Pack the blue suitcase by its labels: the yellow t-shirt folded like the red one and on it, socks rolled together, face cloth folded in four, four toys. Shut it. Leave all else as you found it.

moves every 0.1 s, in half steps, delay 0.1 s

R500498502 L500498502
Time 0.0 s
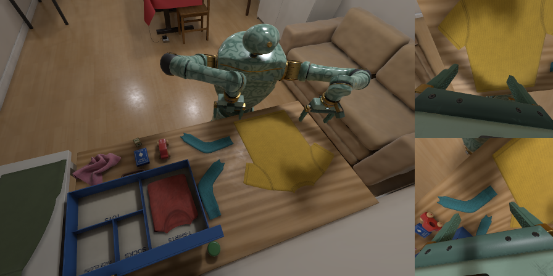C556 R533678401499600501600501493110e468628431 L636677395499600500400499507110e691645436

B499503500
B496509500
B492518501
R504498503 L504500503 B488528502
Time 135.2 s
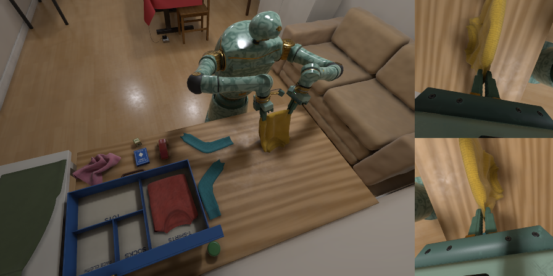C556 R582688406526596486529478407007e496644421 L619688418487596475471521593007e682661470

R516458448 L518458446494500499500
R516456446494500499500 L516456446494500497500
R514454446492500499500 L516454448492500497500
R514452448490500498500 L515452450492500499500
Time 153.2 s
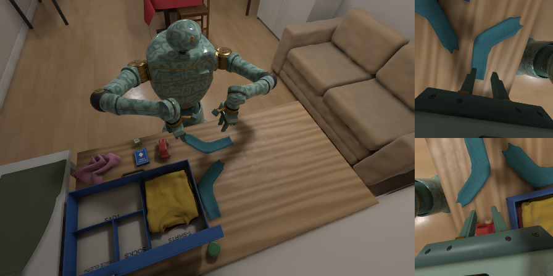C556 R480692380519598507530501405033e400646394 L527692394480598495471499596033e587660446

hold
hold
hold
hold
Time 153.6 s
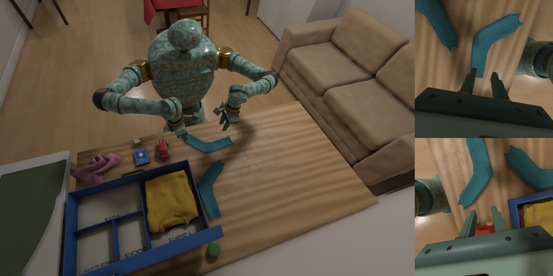C556 R481692382519598507530501405033e401646395 L528692396480598495471499596033e588660447

hold
R498498502
R491496504500498500500 L500502490498506498500
R484494507498494502500 L502504478497514495503
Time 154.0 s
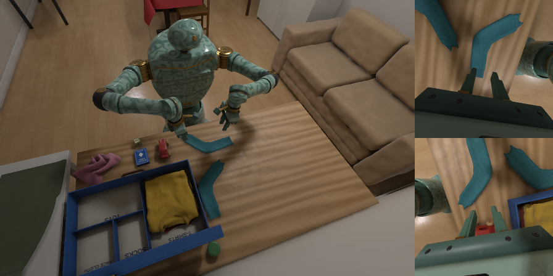C556 R481692382519598507530501405033e401646395 L528692396480598495471499596033e588660447

R472492507498490502500 L502510466497522493500
R464490506498490502500 L502514458496528491500
R456490506498490502500 L500518455494530489500
R455488504495488503500 L500520457494530491503
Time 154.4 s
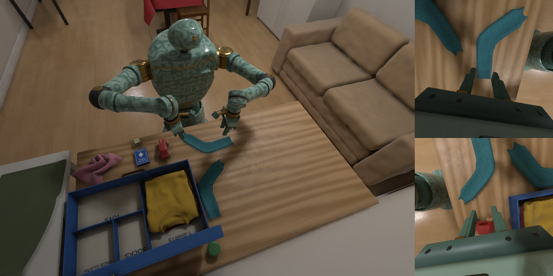C556 R476690383518598506536500407033e396645396 L529694389484599496485502599036e583662443

R451488501495488503500 L501522460494530491500
R449488501497488504500 L501524462494530491500
R445488498497488504500 L499526461494530489500
R444486494497488504500 L499528463494530489500
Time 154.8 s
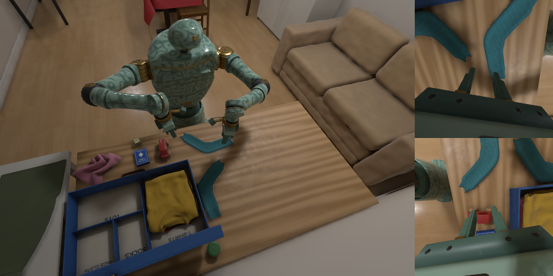C556 R466688383516599505543498410033e388644400 L529699380489599495508506600039e576666438

R441486491497488504500 L496530467494530491500
R439486489497488504500 L496532469494530491503
R435484486496484501500 L496536469495530493500
R428484483496482499500 L494540468494528497500
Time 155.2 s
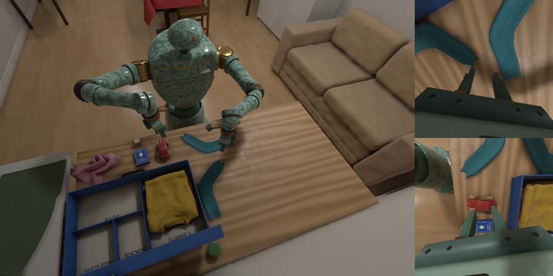C556 R454686381514599504551496414033e380643405 L529706372495600493530508595042e570671434

R422484480494480497500 L493544470496526499500
R423484478494478497500 L492546474496524499500
R421486478496478499500 L492548478496522499500
R423484478496480499500 L493546481498520500500
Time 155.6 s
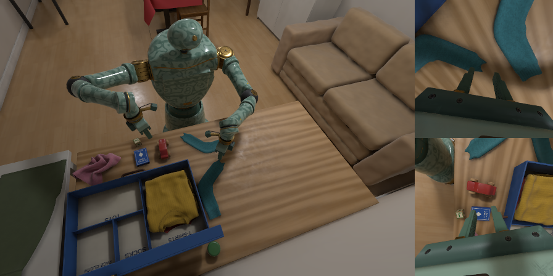C556 R438682376516599503563492423033e369645412 L528715366495600492548509587042e563678432

R438488485496484499500 L495536485498516502500
R457492490496490499500 L496524491498510502500
R479494494 L498514498
L498504500498502500500
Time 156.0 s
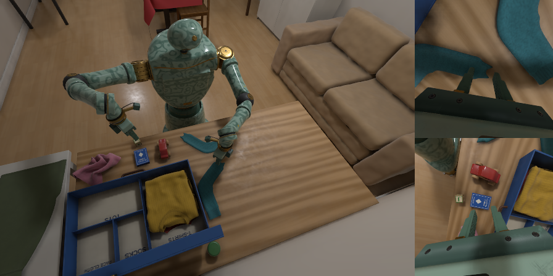C556 R426680373517598502572489431033e363646417 L526722363494600492557510581042e559683431

hold
R500500502500500500500
L500500500
L501510494
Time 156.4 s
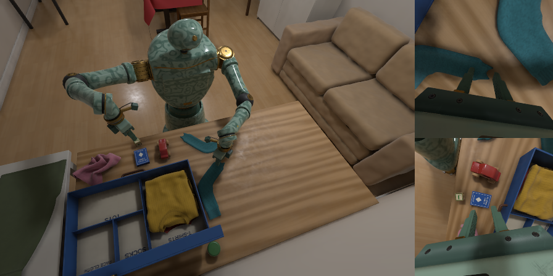C556 R424680372517598502572489432033e363646417 L526724362494599492559510580042e559684431

L502520490
L503516492500498500500
hold
hold
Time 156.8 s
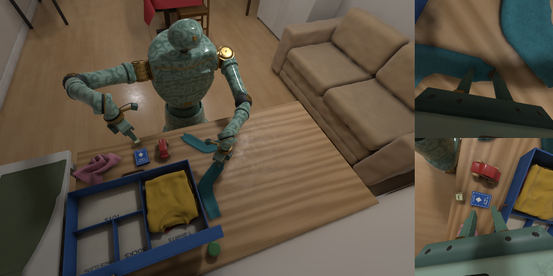C556 R424680372517598502572489432033e363646417 L527727361494599492558510581042e558685431

hold
L500500502
hold
hold
L500502500
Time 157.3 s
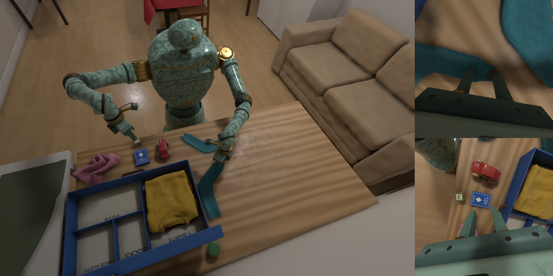C556 R424680372517598502572489432033e363646417 L527727361494599492558510581042e558685431

L500504500
L500504500
L498504502
L498504502
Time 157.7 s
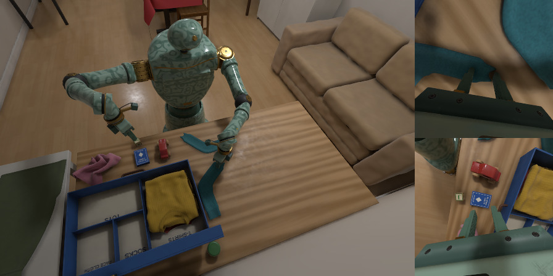C556 R424680372517598502572489432033e363646417 L527728361494599492558510581042e558685431

L500504502
L500504500
L498504500500500500495
L498504498
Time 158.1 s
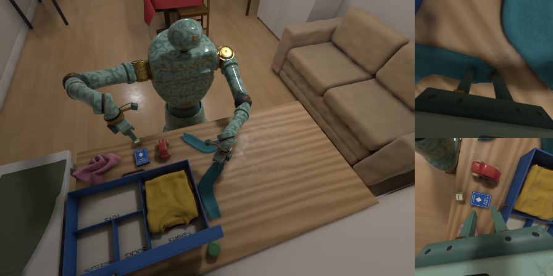C556 R424680372517598502572489432033e363646417 L526729361494599492558510581042e557686431

L497502495500500500492
L495502493
L495502493498500500495
L495502493
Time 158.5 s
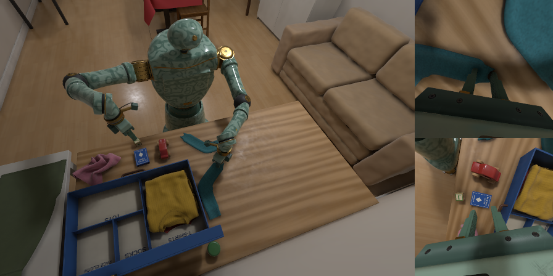C556 R424680372517598502572489432033e363646417 L526729360494600492558510581030e556685431

L497500493500500500493
L495502493
hold
hold
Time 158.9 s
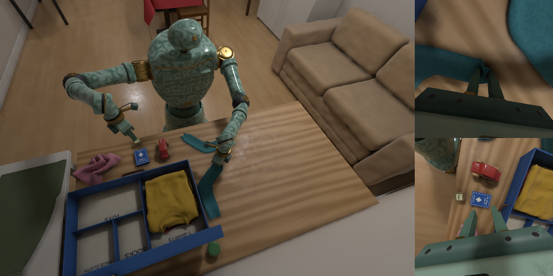C556 R424680372517598502572489432033e363646417 L525729359494600492558509581019e554684430

L498502500498500502491
L500502500498500502491
L500504500500500500495
L500504500500500500495
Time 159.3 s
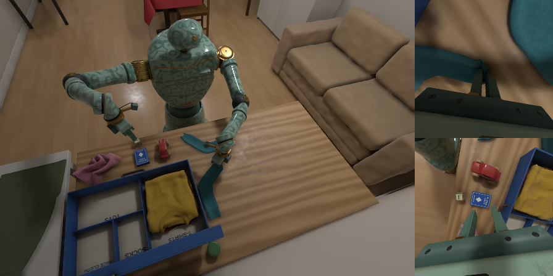C556 R424680372517598502572489432033e363646417 L525729358494599491558511581009e554685430

hold
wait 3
L502504502
hold
hold
